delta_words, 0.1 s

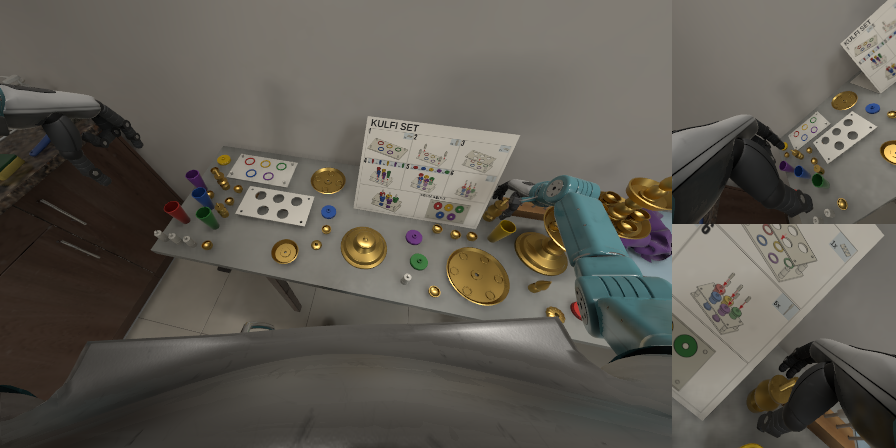R 535 590 428, 0 100 0, 20 0 98, 66, tips 15 6 125, 24 87 126, 7 87 125. L -369 268 294, 0 100 0, -15 0 -99, 50, tips 15 -2 125, 15 -91 126, 6 -43 74. Base. Head -3 59. Camera 662, 0 85 52, 100 0 0

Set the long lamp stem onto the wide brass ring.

R down 20 tipaway 0i500500500m500500500 Lt500499500i500500500m500500500 B500500500
